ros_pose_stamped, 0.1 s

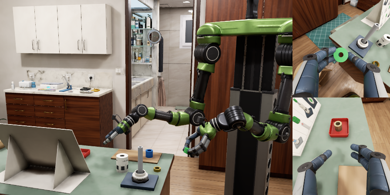R 562 -565 904, 36 -65 -67, -87 -49 1, 47, tips 0 -33 146, 12 31 146, -12 32 147. L 594 -51 981, 70 -35 -62, -45 -89 0, 24, tips 0 21 145, 12 -20 146, -12 -20 146. Base. Camera 1543 442 1399, -78 -59 -18, -60 80 1
right_pose: {position: {x: 0.5616, y: -0.5646, z: 0.9036}, orientation: {x: 0.790, y: -0.458, z: 0.349, w: 0.209}}
right_gripper: {position: 0.0469}
right_thumb: {thumb_x: 0.0000, thumb_y: -0.0326, thumb_z: 0.1456}
right_index: {index_x: 0.0115, index_y: 0.0312, index_z: 0.1464}
right_middle: {middle_x: -0.0115, middle_y: 0.0316, middle_z: 0.1466}
left_pose: {position: {x: 0.5943, y: -0.0506, z: 0.9812}, orientation: {x: 0.875, y: -0.207, z: 0.426, w: 0.100}}
left_gripper: {position: 0.0238}
left_thumb: {thumb_x: 0.0000, thumb_y: 0.0212, thumb_z: 0.1450}
left_index: {index_x: 0.0115, index_y: -0.0197, index_z: 0.1459}
left_middle: {middle_x: -0.0115, middle_y: -0.0196, middle_z: 0.1456}
base: {forward: 0.0000, left: 0.0000, turn_left: 0.000}

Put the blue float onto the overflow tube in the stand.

right_pose: {position: {x: 0.5182, y: -0.4982, z: 0.9026}, orientation: {x: 0.778, y: -0.474, z: 0.349, w: 0.220}}
right_thumb: {thumb_x: 0.0000, thumb_y: -0.0322, thumb_z: 0.1457}
right_index: {index_x: 0.0115, index_y: 0.0305, index_z: 0.1463}
right_middle: {middle_x: -0.0115, middle_y: 0.0323, middle_z: 0.1466}
left_pose: {position: {x: 0.5943, y: -0.0506, z: 0.9812}, orientation: {x: 0.875, y: -0.207, z: 0.425, w: 0.101}}
left_gripper: {position: 0.0090}
left_thumb: {thumb_x: 0.0000, thumb_y: -0.0040, thumb_z: 0.1342}
left_index: {index_x: 0.0115, index_y: 0.0027, index_z: 0.1370}
left_middle: {middle_x: -0.0115, middle_y: 0.0044, middle_z: 0.1346}
base: {forward: 0.0001, left: 0.0001, turn_left: 0.000}
